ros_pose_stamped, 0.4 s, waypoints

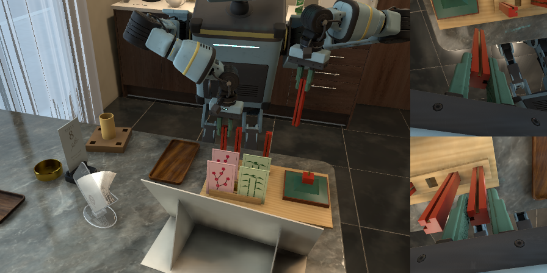R 375 -9 153, 0 0 -100, -11 -99 0, 24. L 378 231 355, 0 0 -100, -47 -88 0, 19. Base. Camera 1409 44 783, -84 -10 -53, -14 99 3
right_pose: {position: {x: 0.3754, y: -0.0095, z: 0.1527}, orientation: {x: 0.998, y: -0.056, z: 0.000, w: 0.001}}
right_gripper: {position: 0.0244}
left_pose: {position: {x: 0.3775, y: 0.2305, z: 0.3548}, orientation: {x: 0.970, y: -0.242, z: -0.001, w: 0.002}}
left_gripper: {position: 0.0195}
base: {forward: 0.0000, left: 0.0000, turn_left: 0.000}

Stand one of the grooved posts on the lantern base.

right_pose: {position: {x: 0.3754, y: -0.0094, z: 0.1552}, orientation: {x: 0.998, y: -0.055, z: 0.000, w: 0.001}}
right_gripper: {position: 0.0004}
left_pose: {position: {x: 0.3775, y: 0.2305, z: 0.3549}, orientation: {x: 0.970, y: -0.242, z: -0.002, w: 0.002}}
left_gripper: {position: 0.0000}
base: {forward: 0.0000, left: -0.0001, turn_left: 0.000}
